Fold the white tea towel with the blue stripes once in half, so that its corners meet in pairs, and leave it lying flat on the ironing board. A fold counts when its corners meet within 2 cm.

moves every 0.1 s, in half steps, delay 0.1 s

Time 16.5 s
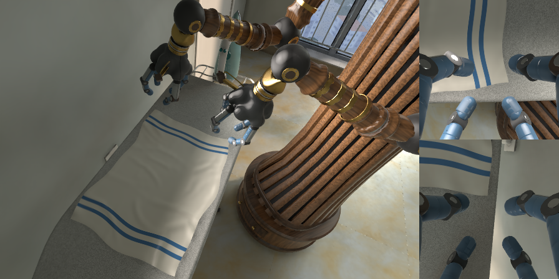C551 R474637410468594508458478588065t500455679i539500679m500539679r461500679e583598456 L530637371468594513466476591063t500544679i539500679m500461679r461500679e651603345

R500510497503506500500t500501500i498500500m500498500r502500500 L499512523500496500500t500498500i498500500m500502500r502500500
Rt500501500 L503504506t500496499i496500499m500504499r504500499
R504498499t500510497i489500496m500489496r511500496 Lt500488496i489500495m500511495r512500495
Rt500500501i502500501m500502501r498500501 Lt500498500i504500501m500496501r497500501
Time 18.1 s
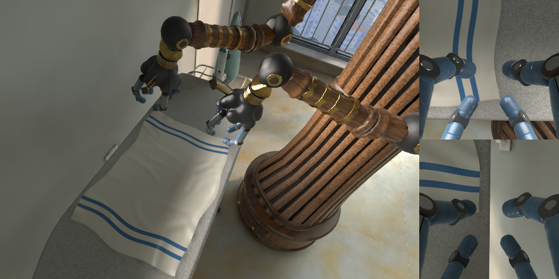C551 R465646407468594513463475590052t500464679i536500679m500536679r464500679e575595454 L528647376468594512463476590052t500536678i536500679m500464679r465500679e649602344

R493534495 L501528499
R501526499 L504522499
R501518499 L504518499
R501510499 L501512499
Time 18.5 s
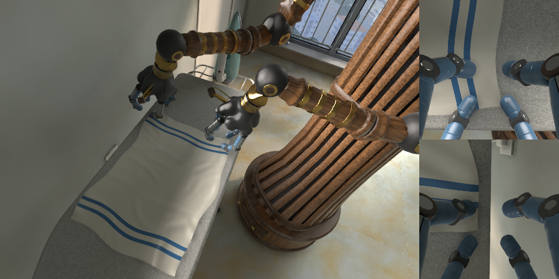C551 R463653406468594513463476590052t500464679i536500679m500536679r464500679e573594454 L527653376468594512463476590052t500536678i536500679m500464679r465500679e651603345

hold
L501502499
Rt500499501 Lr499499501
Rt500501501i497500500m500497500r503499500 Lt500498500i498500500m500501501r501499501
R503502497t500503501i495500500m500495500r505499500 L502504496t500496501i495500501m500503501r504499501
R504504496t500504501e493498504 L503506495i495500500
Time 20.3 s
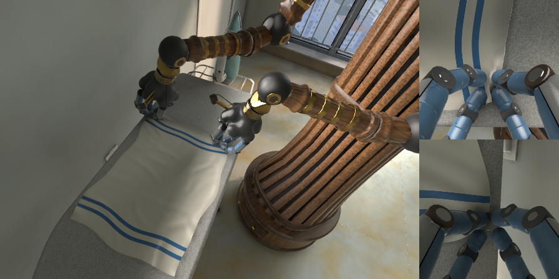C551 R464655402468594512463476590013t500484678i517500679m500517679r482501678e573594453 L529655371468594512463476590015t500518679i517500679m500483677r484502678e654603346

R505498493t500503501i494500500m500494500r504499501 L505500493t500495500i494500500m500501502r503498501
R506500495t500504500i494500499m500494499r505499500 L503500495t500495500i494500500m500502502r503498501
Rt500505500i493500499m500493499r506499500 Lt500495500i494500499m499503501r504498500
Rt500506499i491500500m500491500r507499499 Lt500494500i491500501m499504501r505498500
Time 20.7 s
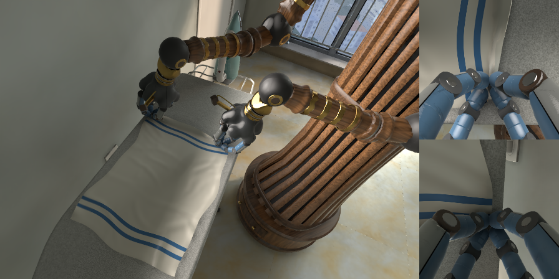C551 R465655401468594512463476590005t500488679i512500680m500513680r486501680e573594452 L530655370468594512463476590008t500513680i512500680m501486678r487502679e655603346

Rt500501499i491500500m500490500r502498499 Lt500493499i491500500m499505500r506498499
R503500500t500504498i490500498m500489498r505498498 L501500499t500492498i490500498m499506499r508498500
R504486504t500515492i478500485m501477485r520498488 L503488503t500489498m499502499r508498501
R505466512t500525484i463500471m501462471r535498476 L506472510t500483492i477501488m499518489r519498488
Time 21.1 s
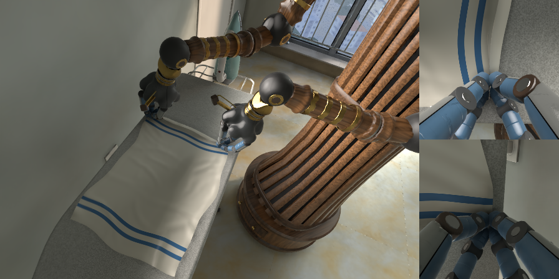C551 R465655401468594512463476590003t500488680i511500684m499511684r486502681e573594452 L530655370468594512463476590005t500512682i509499683m501487681r488502681e655603346

R509442519500500503500t500529481i459501466m501460466r540498471 L512448519501500501500t500472483i461501475m499535477r535499474
R514426528t500525484i464500472m501464472r535498475 L515430529503500503500t500465474i450502462m499546465r545500460
R516416536503500503500t500527482i460500469m501460468r539498471 L519422539t500465473i449502460m500546463r546500460
R519412542t500529479i457500464m501456464r542497467 L520418546500500503500t500466474i450502461m501546464r546499461
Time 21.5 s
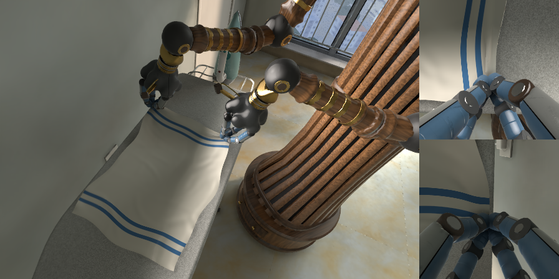C551 R467644405467594512463476590000t500490680i509500681m499509682r488503680e576596454 L531644374467593513463475589002t500509682i506498682m499487681r489501682e655603346

R519412545503500503500t500530478i455500462m501455462r543497465e503500516 L521420551500502503500t500466475
R518414551e502500517 L524422554501500501500m501545464
R522418555503502503500e502500514 L526426560501500501500
R524422557 L526432562501500501500
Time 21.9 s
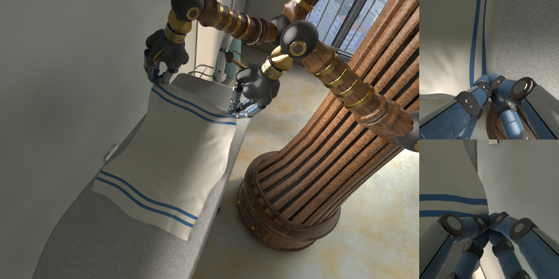C551 R470624415464593512464474589000t500491679i509500681m499509682r488503680e579597457 L536626385464593513464473589002t500509681i506499682m499488680r489501682e652603347

R524428557503500500500 L526440562503500503500
R521436554504500502500 L526448557e466494492
R519446548 L523456549501502501500
R516456539 L519466539
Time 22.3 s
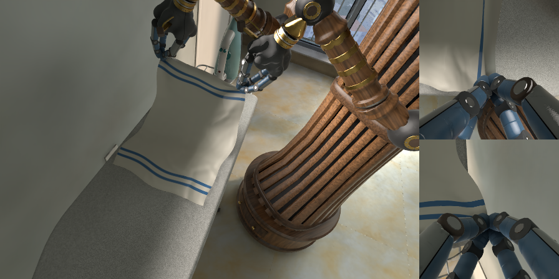C551 R475608428462592513464472589000t500491679i509500681m499509682r488503680e581597460 L541613400462592514464472589002t500509681i506498682m499488680r489501682e646602346

R510474520 L513482526
L505494506500500500500
R501498499t500528480i458500466m501458465r540497469
Rt500523485i466500475m501465474r533497477
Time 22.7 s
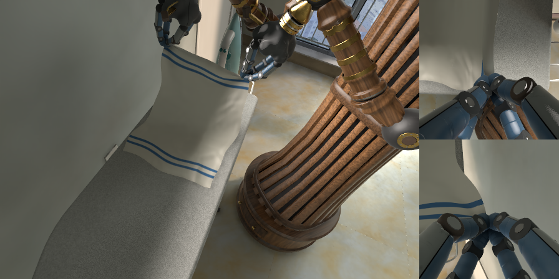C551 R477603433462592514465472589000t500491679i509500681m499509682r488503680e581597461 L543608405462591514465472589002t500509681i506498682m499488680r489501682e642601346

Rt500517490i474500482m501473482r525497484
Rt500515491i476500484m501475484r523497486
hold
hold
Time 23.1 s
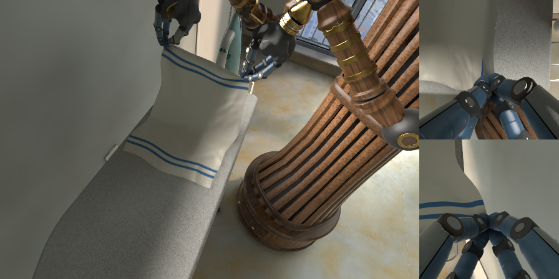C551 R477603433462592514465472589000t500490680i510500681m499510682r487503680e581597461 L543608405462591514465471589002t500509681i506498682m499488680r489501682e642601346

hold
hold
hold
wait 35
R494502478 L496500477
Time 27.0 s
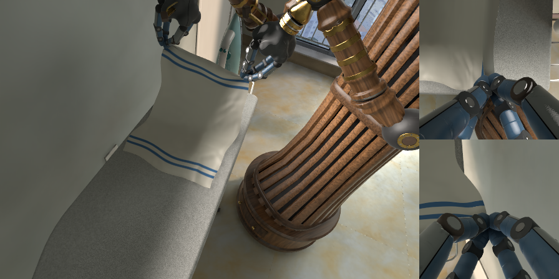C551 R477603433462592514465472589000t500490680i510500681m499510682r487503680e581597461 L543608405462591514465471589002t500509681i506498682m499488680r489501682e642601346

R486510454 L486502451
R479518438 L478508434500500497500
R477526429499500499500 L476516425
R476534425t500517489i473500482m501473482r526497484 L473524422
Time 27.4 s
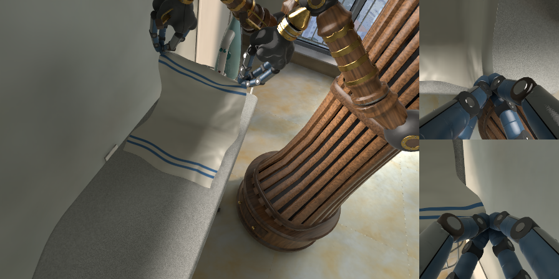C551 R474605425463592515465471589000t500490680i510500681m499510682r487503680e577596459 L540609396463592514465472589002t500509681i506498682m499488680r489501682e643601345

R476540425t500520487i469500478m501469478r530497480 L473532422499500499500
R476544428497500500500t500523485i465500475m501465474r533497477 L473536422
R477548429t500525483i462500471m501461470r537497473e466484482 L475542423499498499500
R477550429499498499500t500528481i458500467m501458467r540497470 L476546425499498499500
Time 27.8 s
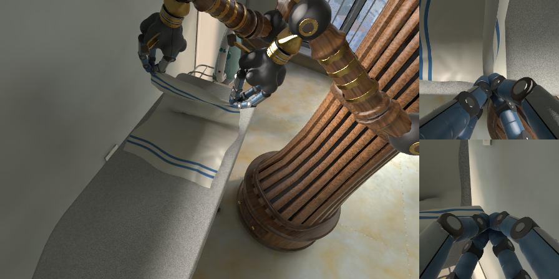C551 R467615408464592514465472589000t500490679i509500681m499509682r488503680e569592454 L533616379464592514465472589002t500509681i506498682m499488680r489501682e646602343

R478552431t500530478i455500462m501455462r543497465 L477550426499500499500
R480556432497498500500i455500463 L476552428
R480558435 L477554429499500499500
R481560437497500500500 L478556434
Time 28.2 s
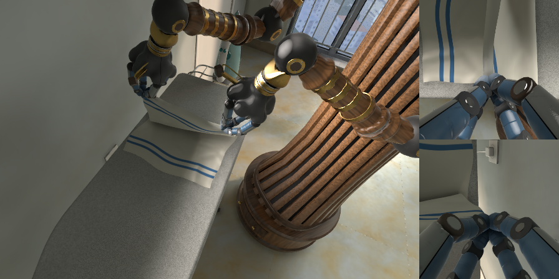C551 R462627393466593514464473589000t500491679i509500681m499509681r488503680e562589449 L527628362466593514464473589002t500509681i506498682m499488680r489501682e647602341

R481560437496500498500 L477558435497500500500
R479560438 L478560436
R481560442497498500500e465470464 L479560438499498499500
R484554450497498500500 L483552448
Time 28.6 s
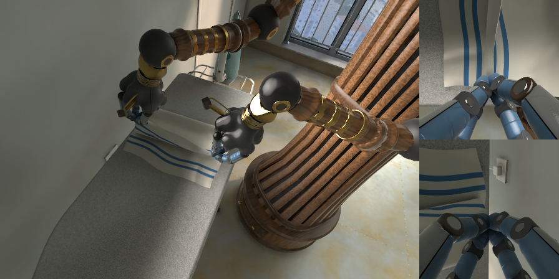C551 R457641378467594514464474590000t500491679i509500681m499509681r488503680e556583441 L521642348467594513464475590002t500509681i506498682m499488680r489501682e646602339

R488544460 L487542458
R494530473 L492530470499500501500
R497518484497500500500 L497518481
R499508493 L499508493
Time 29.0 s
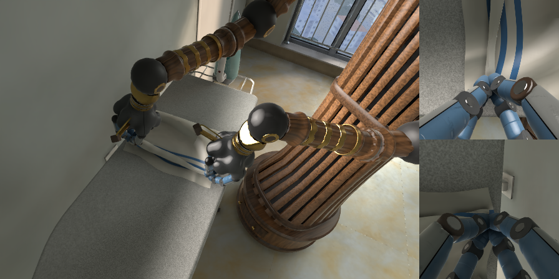C551 R454652369468594513463475590000t500491679i509500681m499509681r488503680e550578434 L518652338468594513463475590002t500509681i506498682m499488680r489501682e644601336

Rt500527481i459500467m501458467r540497470
Rt500523485i465500475m501465474r533497477
Rt500517490i473500483m501473482r525497484
Rt500515491i476500484m501475484r523497486
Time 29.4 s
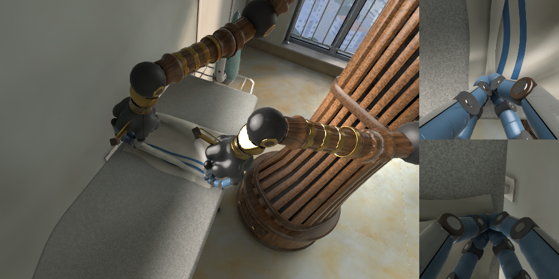C551 R453653368468594513463476590000t500491679i509500681m499509681r488503680e550578433 L517653337468594512463476590002t500509681i506498682m499488680r489501682e644601336

hold
hold
R500498500
hold
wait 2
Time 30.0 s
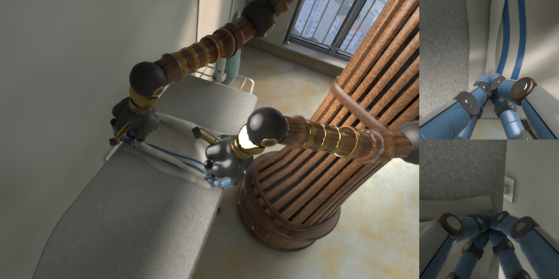C551 R453653368468594512463476590000t500490680i510500681m499509682r487503680e550578432 L517653337468594512463476590002t500509681i506498682m499488680r489501682e644601336

hold
hold
hold
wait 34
R490488504t500514492i478500486m501478486r521497487 L490490501t500469478i455502467m501542468r541499467
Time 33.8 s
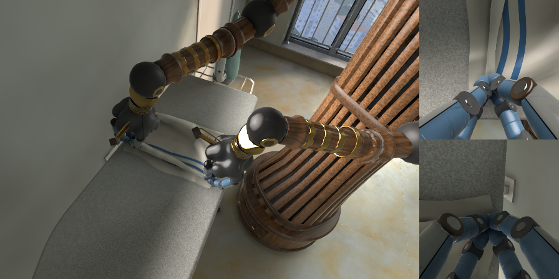C551 R453653368468594512463476590000t500490680i510500681m499509682r487503680e550578432 L517653337468594512463476590002t500509681i506498682m499488680r489501682e644601336

R480478505t500502496i492500492m501492492r508497493 L480480505t500486488i475502483m501523483r520499485
R484464503t500490498i511500497m501513499r492497497 L484466503497500500500t500509497i507502495m501495496r496499494
R497452503t500484500i522500501m501519498r485497499 L497456503t500515499i519501499m501485499r480498500
R510444518t500482501i517500500m500519500r484498500 L506460510496500501500t500515501i525500497m500482500r481497499
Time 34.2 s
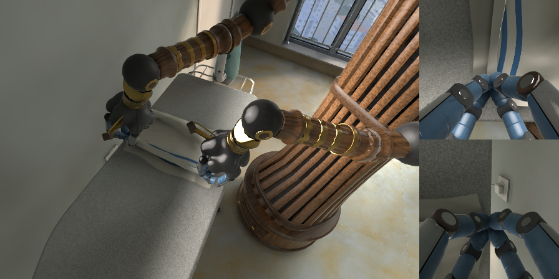C551 R449648368468594512463476590008t500486678i513500678m500513679r485501677e548576432 L514648337468594511463477590007t500514679i508500680m500487677r487502679e640600334

R523450538t500488501m500512500r488499502 L513476523494500503500t500512500i521500499m500484501r483498500
R536464559t500496500m500504500r496500501 L515500538t500505499i510500500m500494501r495500499
R545480575e541538552 L517520543496500501500i502500501r501500500
R545502572e545538548 L514534531494500503500i499500501
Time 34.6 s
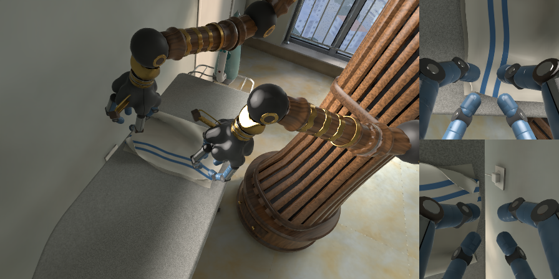C551 R455638378468594512463476590037t500471679i528500679m500528679r471500679e553581440 L516645343467594508463479591037t500527679i529500678m500471679r470500678e642601336

R539518562t500501500 L505540512
R533536546501500499500 L501538499499500501500m500501500
R525546534 L502526493
R517550525 L502512496
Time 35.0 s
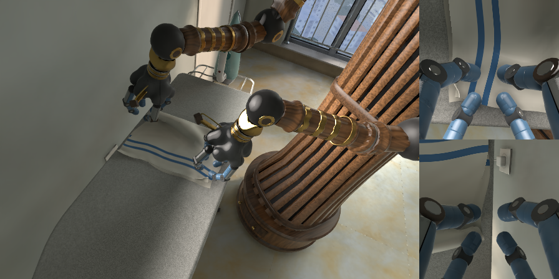C551 R463643391468594511463477590036t500472679i528500679m500528679r472500679e564590448 L517653346466594506463481591036t500528679i528500679m500472679r472500679e645601339

R512550519
R508542515 L501502499
R506528513 Lr498499501
R507514507
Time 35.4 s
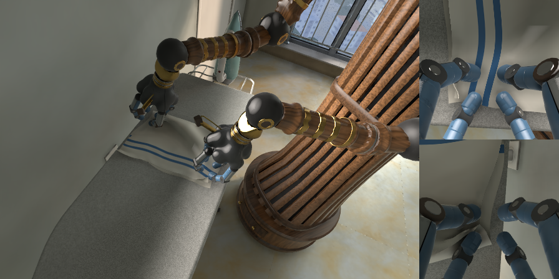C551 R465653395468594512463476590036t500472679i528500679m500528679r472500679e570593450 L517654345466594506463481591036t500528679i528500679m500472679r474501678e645602339

R504500502 Lr497499501
R500480497
R497462494
R497468494 Lr496498502
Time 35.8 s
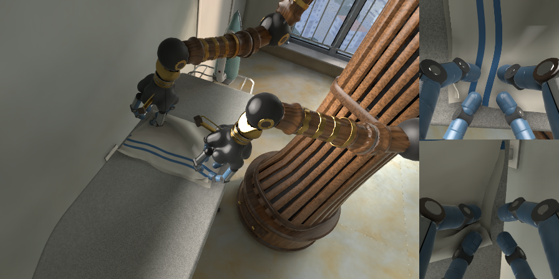C551 R465651395468594512463476590036t500473679i528500679m500528679r473500679e570593450 L517654345466594506463481591035t500528679i528500679m500473679r474501678e645602339

hold
Lm500499500
Lr496498502
R500496497t500503500i497500500m500497500r503500500
R491488478499500501500t500508500i491500500m500491500r508500500
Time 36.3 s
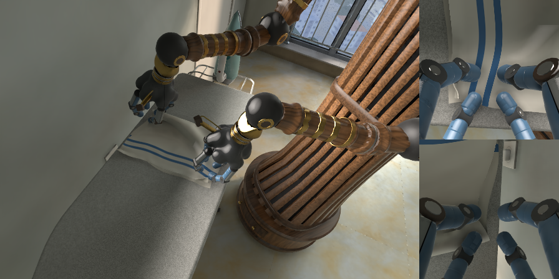C551 R464649395468594512463476590036t500473679i528500679m500528679r473500679e569592450 L517654345466594506463481591036t500528679i528500679m500472679r473501678e645602339

R480482459494500503500t500503499i496500498m500496498r504500498e461478489 Lr495498502
R468484443493500504500t500511494i482500491m500483491r517500491 L501500499r495498503
R461492438493500504500t500503500i496500500m500496500r503500500
R461502441491500502500i499500502m500500502 Lr495497503
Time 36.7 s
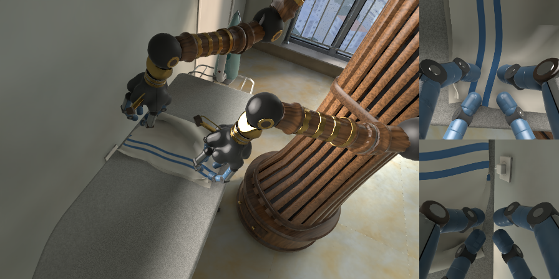C551 R458646385466594509464479591016t500481676i517500675m500517675r483500675e563589447 L517654345466594506463481591036t500528679i528500679m500472679r473501678e645601339

R465512448491500502500i503500505m500504505r496500505
R474524459493500504500t500501499i498500499m500498499r501500499
R483530469494498503500t500512493i481500489m500482490r518500490
R494528484t500502500i499500500m500498500r502500500 Lr495497502
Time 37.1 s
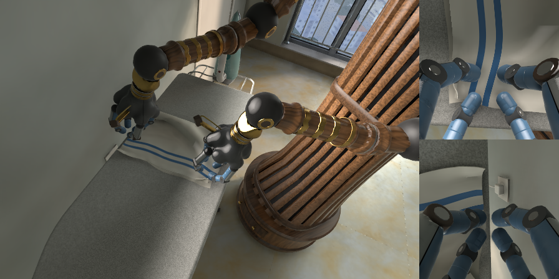C551 R451651374465594504464482592016t500482678i517500678m500517678r482500678e554582440 L517654345466594506463481591036t500528679i528500679m500472679r473500679e645601339

R500520497t500503498i494500497m500494497r506500497
R506510500t500504498i493500496m500493496r506500496 L504502502500504500500
R507502499499500501500t500498502i504500503m500504503r496500503 L507500505500508500500
R509498498t500498502i502500502m500502502r498500502 L511500506500512500500r494497502
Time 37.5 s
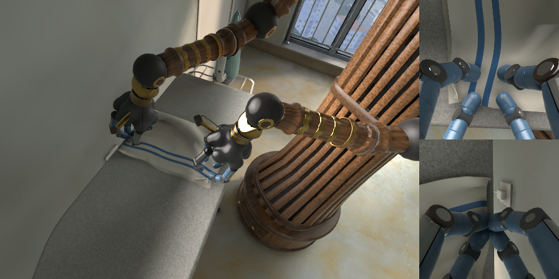C551 R450655373465594503464483592005t500487675i511500675m500511675r489499674e554582439 L517654345466594507465481592036t500528679i528500679m500472679r473500679e645601339

R509498498i502500501 L512500508500512500500r494498502
R507496499t500499501i503500501m500503501r497500501 L511500506500508500500
Lr494500502
Rt500499501r498501502
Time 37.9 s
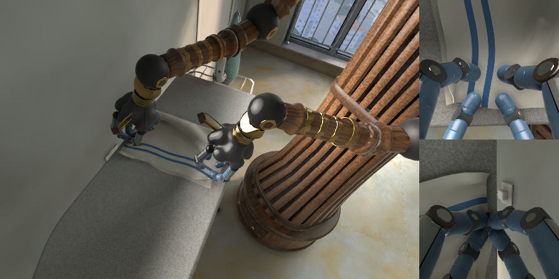C551 R451655372465593503464483592012t500484678i514500677m500515678r485499677e555583439 L519654347466594509472481594036t500528679i528500679m500472679r473498679e646602339

L503502500
R496498498t500496501i504500501m500503501r497500501 L499500499t500503500i502500500m500498500r491501502
R470490484504500499500t500491500i510500500m500509500r490500500 L481496493t500509500i508500500m500492500r484501502
R446484473510500496500t500486500i515500500m500514500r482500499 L463492485501500499500t500514500i514500500m500487500r478501501e452488465
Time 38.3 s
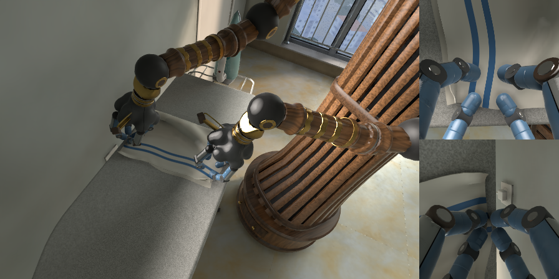C551 R450655372465594503464483592017t500482679i518500679m500518679r483500679e555582439 L518654346467594509472481594038t500529679i529500679m500471679r470499679e646601339

R457488476t500483499i518500500m500518500r479500499 L468494485504500499500t500517500i518500500m500483500r473501500
R484494488506500497500t500482500i519500501m500519501r480500501 L485498489506500497500t500517500i519500500m500481500r472501498
R500496497509500498500t500482500i519500501m500519501r482500501 L499500499509500498500t500516500i517500500m500482500r472500497
R504496499509500498500t500482500i519500500m500519500r483500501 L504502502510500499500r476499498
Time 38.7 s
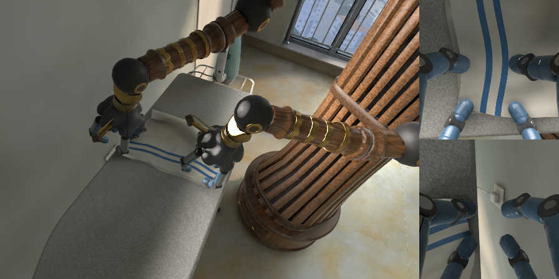C551 R442653367467594510463478590056t500462679i537500679m500537679r461500678e544572430 L512653344469594512471479593077t500549679i548500679m500453679r445501678e638600334

R504498502506500497500t500484500i517500500m500517500r485500500 L506502500507500499500
Rt500490500r487500500 Lm500495501r488499501
R503500500t500493501r489500500 Lm500495501r493499502
Rt500495501r492500500 Lm500494501r497499503
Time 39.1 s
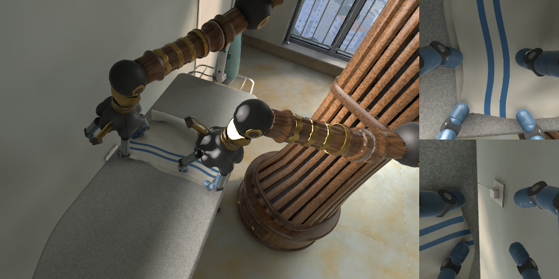C551 R442653368469594513463475590089t500447678i555500679m500555679r445500678e542569427 L512652344470594516471475592091t500557679i556500679m500446678r432501676e637599332

Rt500494501r493500501 Lr499498503
Lm500494501r501498503
Rt500495501 Lr503498503
Rt500500501i497500500m500497500r499500501 Lm500495501r505498503
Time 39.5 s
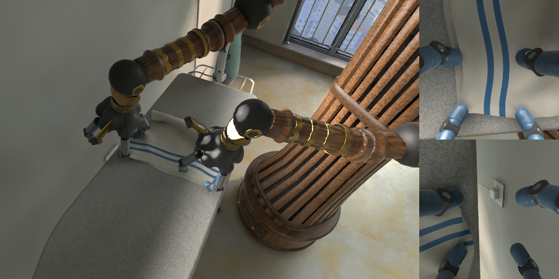C551 R442652368469594513463475590093t500444678i557500679m500557679r442500678e542569427 L512652344471594516471475592093t500557679i556500679m500444679r433500678e637599332

R510506502t500508501i492500500m500491500r507500501 Lr506498502
R515508505t500512500i488500500m500487500r511500500 Lr508498501
R515510508t500512500i488500500m500487500r512499500 Lr508498501
R512508508t500506500i489500500m500494500r512499500 Lr509498500
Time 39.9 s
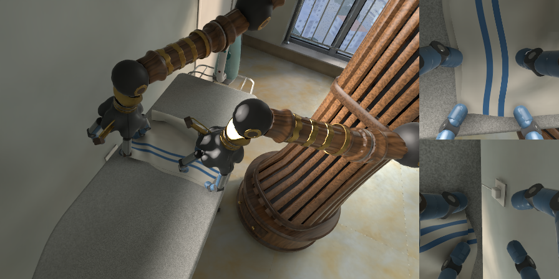C551 R444653368469594513463476590075t500453679i548500679m500548679r449501679e543570427 L513652344471594516471475592095t500557679i556500679m500443679r437500680e637599332

R510506505t500505500i495500500m500494500r510499500 Lr508498500
R507506505t500503500i496500500r504499500
R508506506t500504499i493500498m500492498r506499498 Lr504498499
R508504506t500513495i478500491m500479491r519499492
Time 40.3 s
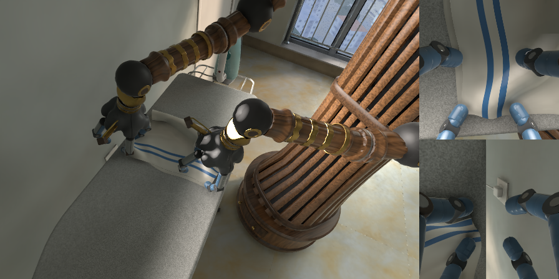C551 R446654368469594513463476590061t500460678i541500679m500541679r459501678e545572429 L512652344471594516471475592094t500557679i556500679m499443678r445500680e637599332

R507504505t500520491i469500485m500470485r529500487
R504498502t500514495i480500491m500480491r519500492 Lr500499500
R503484500499500501500t500503500i496500500m500496500r504500500e494496508 Lm501496502r499500500
R503472503t500495504i508500507m500508507r492500506 Lr498500500
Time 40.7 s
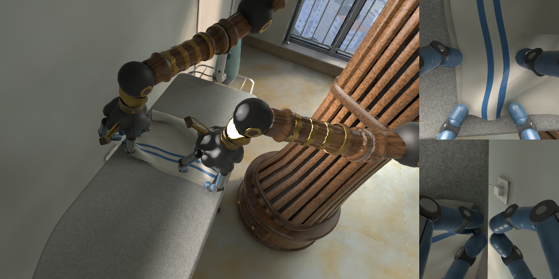C551 R447654369469594513463475590017t500478671i514500667m500515668r483500668e546573430 L512652344470594515470476592094t500557679i556500679m499443678r447499679e637599332

R503480503t500485507i523500511m500522511r480500510 Lm502496502r497500500
Rt500485506i522500508m500521508r481500508 Lr497501500
Lr497501500
Rt500495501
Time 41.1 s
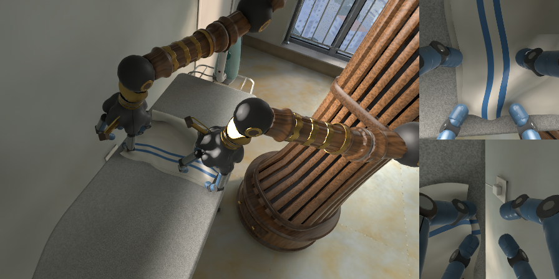C551 R447651369468594512463476590052t500463679i535500678m500535678r464500678e545574432 L512652344470594515470476592094t500557679i556500679m499443679r445499679e637599332

Rm500503500 Lm502496502r497501500
Rr499500500 L503498500500500500500
Lm503495502
Lr499500500
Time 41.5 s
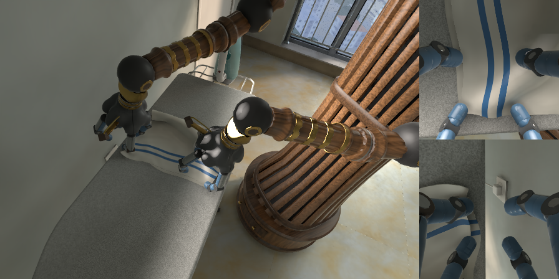C551 R447651369468594512463476590060t500460679i540500679m500539679r461500679e545573432 L512652344470595514470477593095t500557679i556500679m501443680r442500679e637599332

Lm501497500r501500500
hold
R503494500 L501496501
R503480500 L501482501499500501500
R503464500 L501464499m500498500
